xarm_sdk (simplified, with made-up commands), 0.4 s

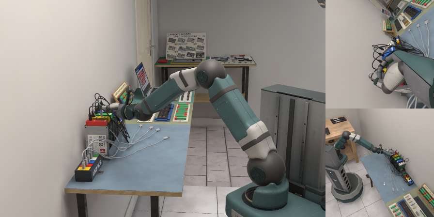R 229 -731 226, 71 -70 4, -64 -68 -37, 0, tips 17 38 106, 21 52 108, 7 45 63. Base. Camera 966 658 681, -59 -76 -29, -79 62 -2
arm.set_servo_cartesian([229.3, -731.0, 225.7, -83.4, -68.2, -140.4])
arm.set_gripper_position(0)
arm.move_thumb(17.3, 38.2, 105.9)
arm.move_index(21.0, 51.9, 108.3)
arm.move_middle(6.7, 45.4, 62.8)
base.move(0.0, 0.0, 0.0)

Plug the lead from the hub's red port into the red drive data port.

arm.set_servo_cartesian([229.2, -727.3, 221.0, -80.9, -64.1, -143.4])
arm.set_gripper_position(3)
arm.move_thumb(18.1, 43.9, 102.9)
arm.move_index(20.8, 45.1, 103.4)
arm.move_middle(6.7, 45.5, 62.7)
base.move(0.1, 0.0, 0.0)
